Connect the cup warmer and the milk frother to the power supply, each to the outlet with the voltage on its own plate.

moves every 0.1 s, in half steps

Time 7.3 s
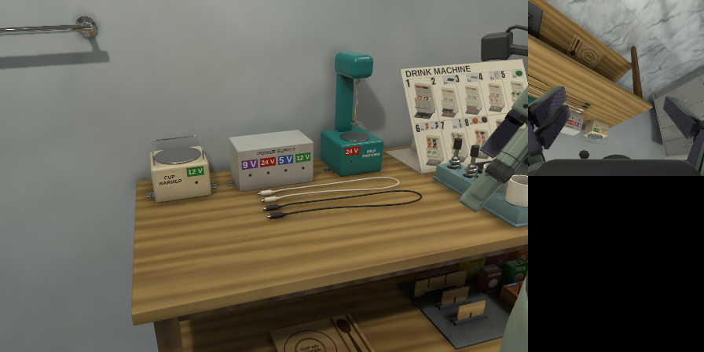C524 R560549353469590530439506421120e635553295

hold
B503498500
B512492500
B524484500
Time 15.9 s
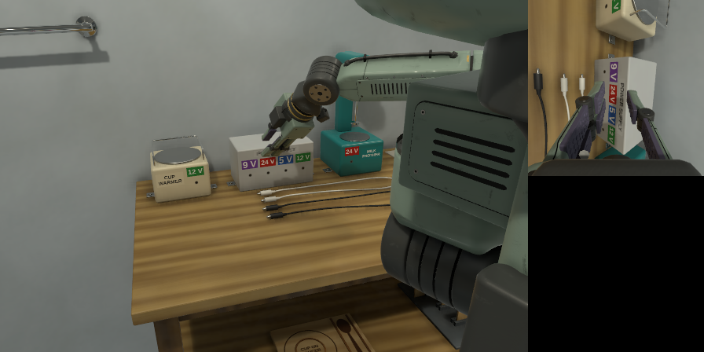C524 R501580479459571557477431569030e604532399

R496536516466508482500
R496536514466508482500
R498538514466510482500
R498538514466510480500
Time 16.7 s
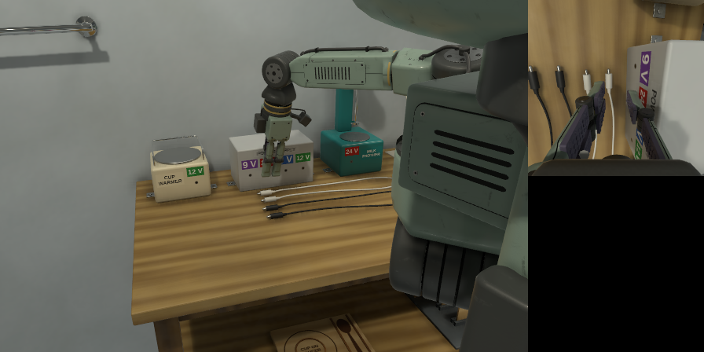C524 R500596485487598518476479595030e577534416

R498524502488504490500
R500514502
R500504500498502498500
hold
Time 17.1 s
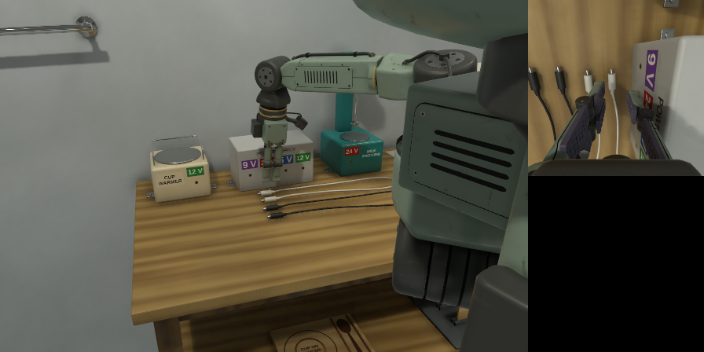C524 R499599485492599512476486596030e572536418

R500500500
R500504502500500500495
R502524502500498502500
R502544500502496502500e510518502
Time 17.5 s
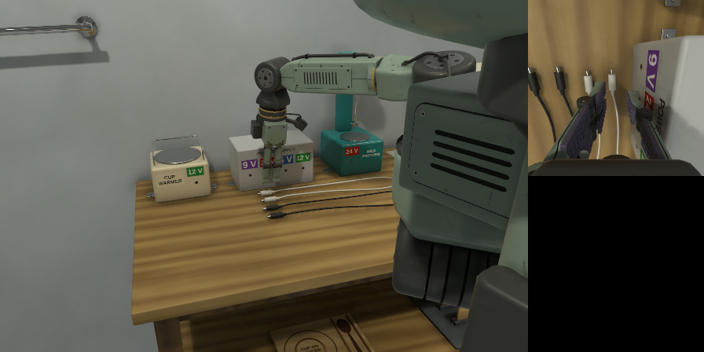C524 R499600485492599512477486596028e573537418

R502548500e504516504
R500538500500498500500
R500526500
R500516500500500500475
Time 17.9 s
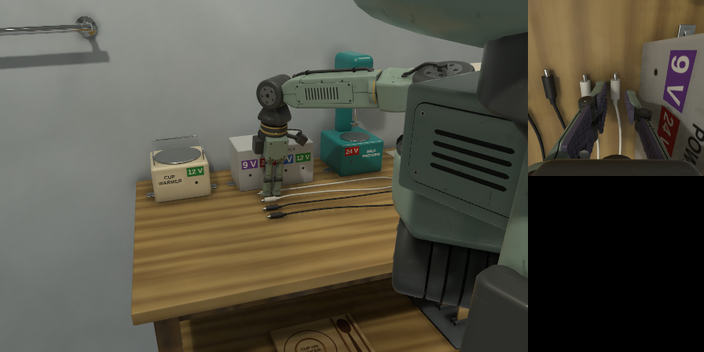C524 R500610485491599512475486596025e573540419

R500508500
R500504500
R500504500
hold
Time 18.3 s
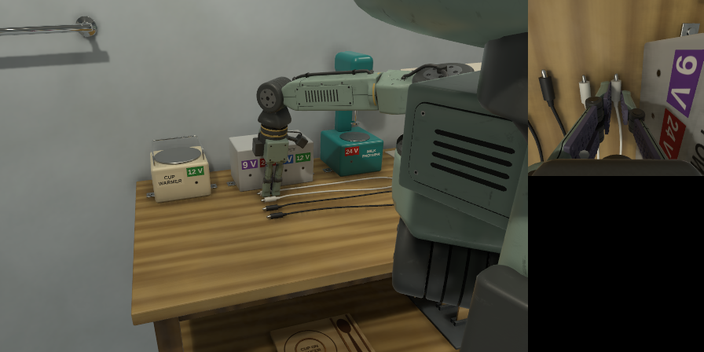C524 R500611485491599512475486596012e573541419

hold
hold
R504484500502502500500
R508468500504504502500
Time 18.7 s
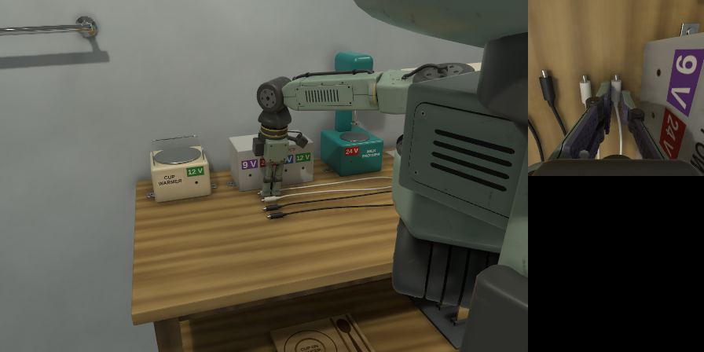C524 R500610485491599513475485596011e574540419

R512464500512510504500
R516470500520518508500e540466476
R520474502526522510500
R524474500526522512500
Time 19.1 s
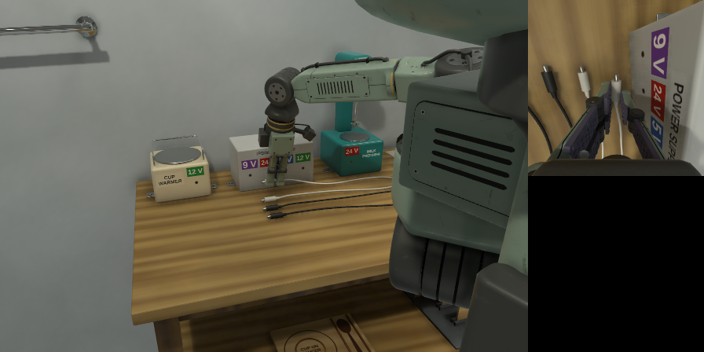C524 R503603485489595527488471595011e582534414

R528476500526522512500
R530480500524522512500e550490468
R532482500524522514500e552510472
R534484500524524514500e550510470
